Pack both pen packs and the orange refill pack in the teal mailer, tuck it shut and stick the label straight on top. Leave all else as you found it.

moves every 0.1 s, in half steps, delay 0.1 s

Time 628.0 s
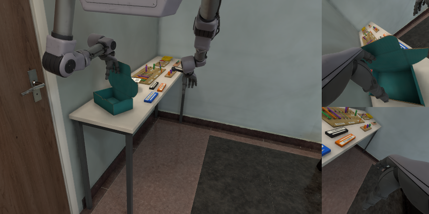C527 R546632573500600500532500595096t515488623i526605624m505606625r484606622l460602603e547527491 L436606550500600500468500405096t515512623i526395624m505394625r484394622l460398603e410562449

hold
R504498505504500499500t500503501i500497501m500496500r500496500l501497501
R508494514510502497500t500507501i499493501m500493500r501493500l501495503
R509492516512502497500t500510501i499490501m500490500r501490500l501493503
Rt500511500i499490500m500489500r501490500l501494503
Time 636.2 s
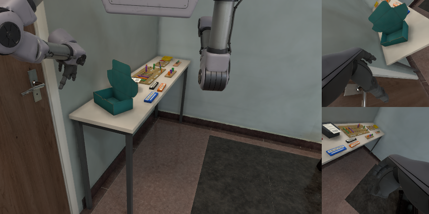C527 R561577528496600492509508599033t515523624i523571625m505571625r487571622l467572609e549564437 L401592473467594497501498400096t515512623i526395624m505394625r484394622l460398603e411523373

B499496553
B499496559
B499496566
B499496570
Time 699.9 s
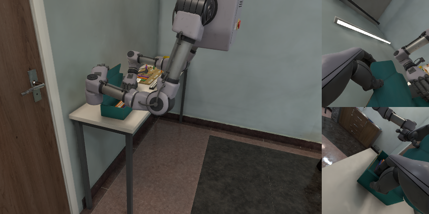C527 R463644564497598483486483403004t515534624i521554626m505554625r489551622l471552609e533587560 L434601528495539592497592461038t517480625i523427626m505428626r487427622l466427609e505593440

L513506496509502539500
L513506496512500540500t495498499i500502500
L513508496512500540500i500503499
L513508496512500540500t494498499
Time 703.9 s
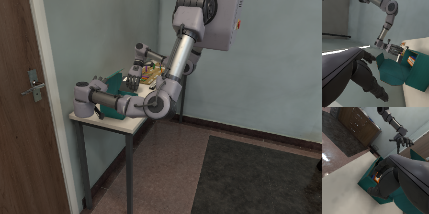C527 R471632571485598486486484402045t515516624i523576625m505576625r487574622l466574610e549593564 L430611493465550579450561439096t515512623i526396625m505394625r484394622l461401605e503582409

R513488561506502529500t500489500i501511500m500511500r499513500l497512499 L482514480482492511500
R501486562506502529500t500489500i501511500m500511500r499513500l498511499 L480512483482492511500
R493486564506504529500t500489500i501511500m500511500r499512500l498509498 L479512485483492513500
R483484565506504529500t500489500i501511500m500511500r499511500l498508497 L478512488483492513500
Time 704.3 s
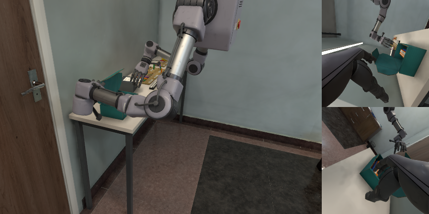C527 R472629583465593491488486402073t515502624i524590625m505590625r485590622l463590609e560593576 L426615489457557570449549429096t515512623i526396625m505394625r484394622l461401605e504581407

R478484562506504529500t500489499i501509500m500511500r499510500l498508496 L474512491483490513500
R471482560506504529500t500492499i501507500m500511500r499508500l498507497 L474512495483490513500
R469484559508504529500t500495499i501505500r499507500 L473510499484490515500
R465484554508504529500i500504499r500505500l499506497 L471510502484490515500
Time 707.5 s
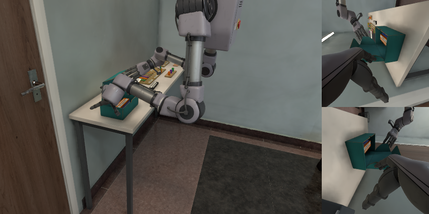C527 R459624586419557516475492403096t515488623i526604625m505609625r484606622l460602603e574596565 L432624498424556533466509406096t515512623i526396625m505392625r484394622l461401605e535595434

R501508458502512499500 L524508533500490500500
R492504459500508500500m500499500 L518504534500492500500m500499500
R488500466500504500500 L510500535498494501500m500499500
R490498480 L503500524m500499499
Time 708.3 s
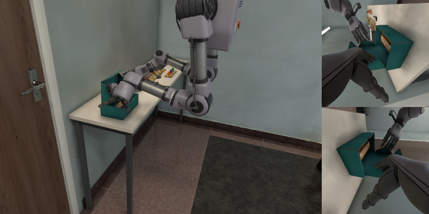C527 R458626576421557522468492405096t515488623i526604625m505607625r484605622l460602603e573597551 L437626506422557527473508404096t515512623i526396625m505394625r484394622l461401605e543595449

R500498506t500502500i500498500m500498500r500499500l500499501 L496498495501500498500t500498500i500501500m500503500r500501499l501503501
R499490534491494498500t500505501i499495500m500494500r500495500l501496502 L480488473506506492500t500495501i500505500m500507500r500505500l501505503
R497478561482488497500t500508501i499492500m500491500r501492500l501494503 L463476450513514486500t500492501i499507500m500510500r501508500l501505502
R491464571473484493500t500509501i499491499m500490500r501490500l501493503 L453466445517516480500t500491501i499509500m500510501r501510500l501505502
R490460559469486492500i500495500m500490500r501490500l501494503 L458462456523514477500i499508499r501510500l500502501
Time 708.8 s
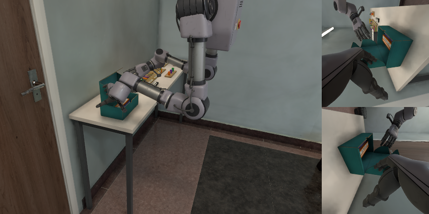C527 R458623584421560513473485405088t515494624i525596626m505599625r485599622l461597606e572595570 L432623500428560535468515407088t515505624i525404626m505403625r485401622l462407608e530594430

R489458534464490490500t500505500i500496500m500495500r500495500l501494503 L471460479525510472500t500495500i500504500m500505500r500505500l501503501
R485462506464494490500t500505500i500497500m500495500r500495500 L484460502525506470500t500495500i500503500m500504500r500505500
R481462491461496488500t500505500i500497500 L491462519524504468500t500495500
R482464487461498488500t500506500i500498500r500498500 L492464523525504470500t500494501i500505500
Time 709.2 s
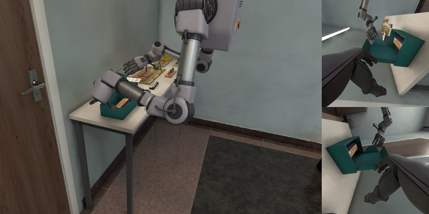C527 R455615589425566492477463410073t515502624i524590625m505591625r485591622l463589609e567591583 L427615498443566549468537413074t515498624i524410626m505409625r485409622l463411609e517590419

R480468483461498488500t500501500i500499500 L493468527525502470500t500499500i500501500
R479472479464498490500 L494472529524502468500i500499500
R476478476462498490500t500499500 L495478533526502468500
R476482474461498488500 L496482537527502470500
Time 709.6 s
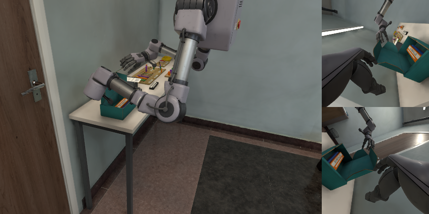C527 R452608584431567473475442422070t515504624i524589625m505589625r485590622l463588609e561590584 L427608504459567562477558422070t515496625i524411626m505410625r485410622l463411609e510589421

R477488469461496488500 L498488538525502470500
R477490469464498490500 L499490540523502471500t500499500
R480494474471498492500 L499494534520502476500
R486496481479498493500 L498496523516502483500
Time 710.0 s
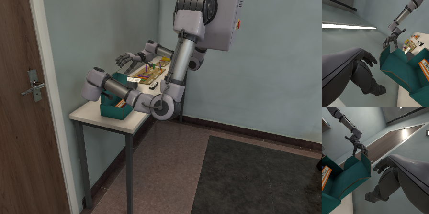C527 R447606578436562455471426440070t515504624i524589625m505589625r485590622l463588609e555590582 L427606512473563573490574433071t515496624i524411626m505410625r485410622l463411609e507591427

R493500490489500497500 L501500512507500490500
R496500495496500499500
L500500500500500500500
hold
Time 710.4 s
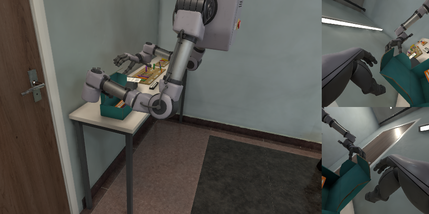C527 R446605575438560450469422445070t515504624i524589625m505589625r485590622l463588609e553590582 L427605515477560576495578437070t515496624i524411626m505410625r485410622l463411609e507591429

hold
hold
hold
R491504482499502496500 L502504520499502496500
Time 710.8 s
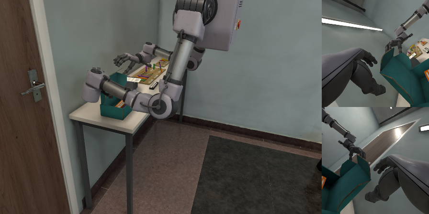C527 R446605575438560450469423445070t515504624i524589625m505589625r485590622l463588609e553590582 L427605515477560576494578437070t515496624i524411626m505410625r485410622l463411609e506591428

R484508465498502494500 L503508539498502494500
R484508459 L506510544
R490508463 L510508537
R495510462 L518510532
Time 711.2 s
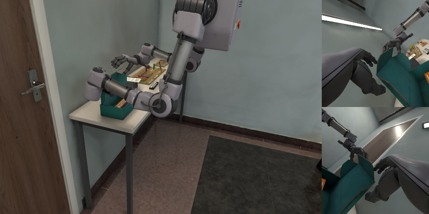C527 R443607568439561450467423445070t515504624i524589625m505589625r485590622l463588609e551591575 L428607522479561576496577437070t515496624i524411626m505410625r485410622l463411609e508593437

R500510465501500502500 L520510527501500502500
R513514471502500508500 L527514515502500508500
R527520480504500515500t501502500 L535520500504500515500
R539524483505500519500t502503500 L541524490508500521500
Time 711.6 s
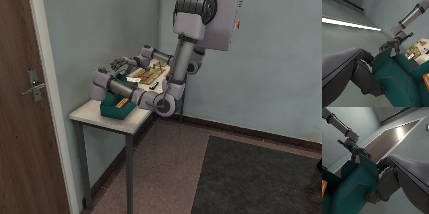C527 R445609563436559451471423444072t513502624i524589625m505589625r485590622l463588609e554593570 L433610525476559577491578437072t513497624i524411626m505410625r485410622l463411609e513595440

R542526486505500524500 L540524488509500523500t503498501
R540524487505500526500t503504501 L538524489509500523500
R538524487507500525500 L538524489509500524500
R538524487507500525500t503503501 L540524487509500524500t502496500i500502500m500501500r500503500l500502501
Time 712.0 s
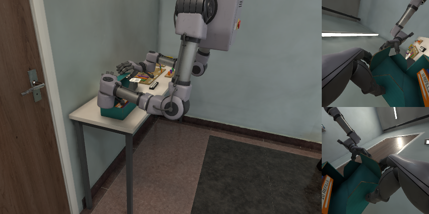C527 R452614560427550454484422440071t514503624i524590625m505589625r485590622l463588609e563595569 L440614523467550580478578442072t514497625i524410625m505410625r485410622l463411609e520595436

R538526487507500525500 L540526487509502524500t501492500i500504500m500502500r500505500l501504500
R536530488507500525500t503503500 L537528490507502525500
R532532489507500525500t503503500 L533532491507500525500i500504500r500503500l501503500
R531534491507500525500 L530534489509500524500t502494500i500505500m500502499r500503500l500502500
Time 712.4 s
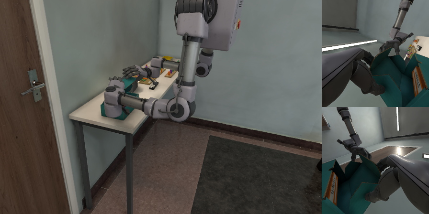C527 R459619558418539457497423436070t515504624i524590625m505589625r485590622l463588609e569595569 L447619521459539582464576446068t513494624i524411625m505412626r486415622l464415609e524595433

R529534494507500525500i500498500 L527536486509500524500t502494500
R527536501507500525500 L520538484507502523500i500506500m500503500r500502500l500502500
R527534507509498523500 L515536481506502521500t501497500r500502500l500502500
R524520512507498517500 L509528479505500517500t501499500i500504500
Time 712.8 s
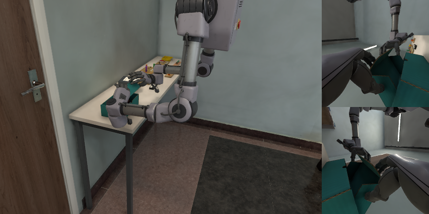C527 R465626558413526459511428432069t516505624i524589625m505589625r485590622l463588609e570595570 L452626518454527585452572451063t514490624i524411625m505415625r486418622l465418609e524594431

R522504512503500512500t500502500 L504520478504500513500t501500500
R515498508502500506500t499499500 L502512485502500508500t501503500i500502500m500498500r500495500l499494500
Rt498498500i500501500 Lt500506500i500500501m500495500r499492500
Lt500505500l499496500
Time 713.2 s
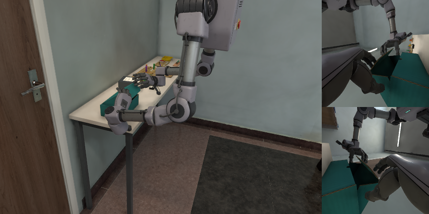C527 R468626560412522459515430430068t516506624i524588625m505589625r485590622l463588609e571594572 L453628515452521585447570452066t515493624i524410625m505413625r486414622l464413609e523594430

hold
L498500501l500499500
Li500502500l500498500
R498498501496500495500t500503500i500496500m500496500r500497500l501497500
R501492502490502486500t500507500i499492500m500493500r501493500l501494500
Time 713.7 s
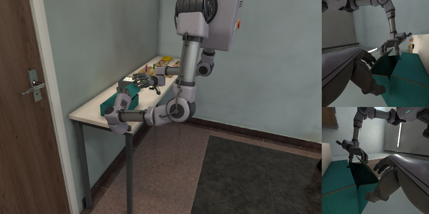C527 R468626560412522459515430430069t515505625i524589625m505589625r485589622l463588609e571594572 L452628514452522585447570452071t515496624i524410626m505411625r485411622l463412609e523594430

R503488503485502477500t500510500i499490500m500490500r501490500l502492500 Li500503500
R504486505482502472500t500511500i499490500m500490500r501489500l501493499
R504484505479504469500t500504500i500495500m500495500r500495500l500499499
R503482503478504467500t500503500i500496500m500496500r500496500l500498500
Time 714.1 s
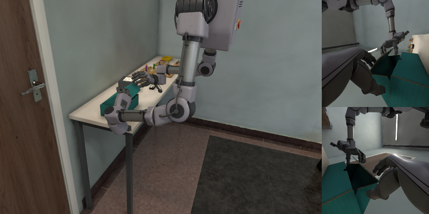C527 R468624561416532457501421438047t515516625i523577625m505578625r486578622l465578610e576594572 L452628515452522585447570452071t515496624i524410626m505411625r485411622l463413610e523594430

R503482503478504467500t500499500i500499500m500499500l501497500 Li500503500
R502484506478504467500t500505500i500497500m500498500
R502484506478504467500t500501500i500499500l500500499 Li500504500
R503484503478504467500t500503500i500499500l500500499
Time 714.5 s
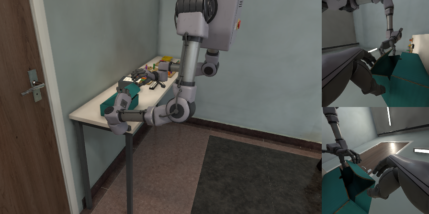C527 R469621561424545453480415452042t515518625i523575625m505575625r487576622l466575609e580594572 L452628515452522585447570452071t515496624i524410625m505411625r485411622l463413610e523594430

R501484502478504467500t500501500l500500501
R499486498478504467500l500499501
R496488495478504467500
R495490491478504467500
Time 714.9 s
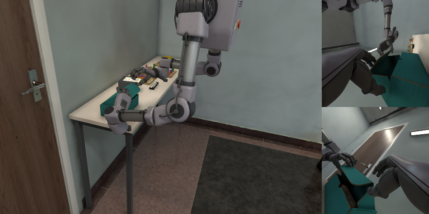C527 R470618561434554447458416466040t515519625i523574625m505575625r487576622l466576610e583594570 L452628515452522585447570452070t515496624i524410625m505411625r485411622l463413610e523594430

R494490487478504467500
R493492483478504467500
R491496477478504467500 Li500504500
R487498470478504467500
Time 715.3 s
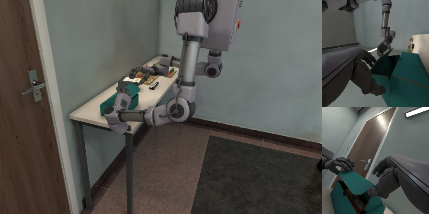C527 R469617558446559440439424480040t515519625i523574625m505575625r487576622l466575610e582595564 L452628515452522585447570452070t515496624i524410625m505411625r485411622l463413610e523594430

R485500463478504467500
R483504455476502467500
R482506451478502467500
R480506452480504468500 Li500502500
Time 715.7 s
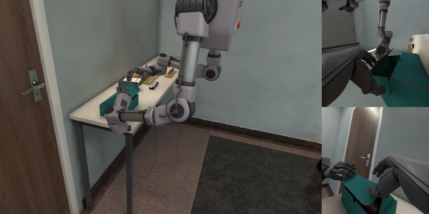C527 R466617550459560431422438492040t515519625i523574625m505575625r487576622l466575610e576596552 L452628515452522585447570452070t515496624i524412625m505411625r485411622l463413610e523594430

R482508453484504473500 L493490498499500496500
R486512458489502482500 L484470496497502488500
R491510469495500491500 L468462497495502481500i500501500
R493504483 L451466502492504471500
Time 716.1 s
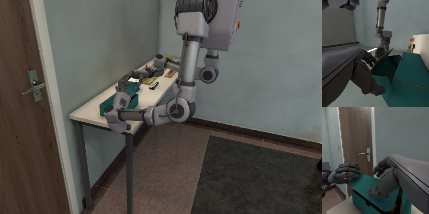C527 R463619540468559426412452500040t516519625i523574625m505575625r487576622l466575610e571596542 L450625514454526585451572452069t515496624i524413625m505411625r485411622l463413610e522594428

Rt499499500r500499500 L442474508492504465500i500498500
R500502500 L439478511491502463500
L443480510491502463500i500498500
L445482512491502463500
